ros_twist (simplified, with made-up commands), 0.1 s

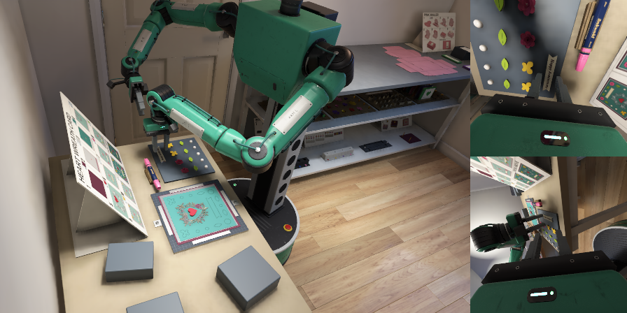R 487 -282 944, 29 85 -44, -15 -41 -90, 31. L 527 -96 894, 1 0 -100, 95 -31 1, 29. Base. Camera 1092 727 1666, -61 -50 -62, -71 69 14

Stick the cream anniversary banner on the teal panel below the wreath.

right_twist: {linear: {x: 0.000, y: 0.000, z: 0.000}, angular: {x: 0.00, y: 0.00, z: 0.00}}
right_gripper: {position: 0.031}
left_twist: {linear: {x: 0.000, y: -0.001, z: -0.066}, angular: {x: 0.00, y: 0.00, z: 0.00}}
left_gripper: {position: 0.028}
cmd_vel: {linear: {x: 0.000, y: 0.000}, angular: {z: 0.00}}
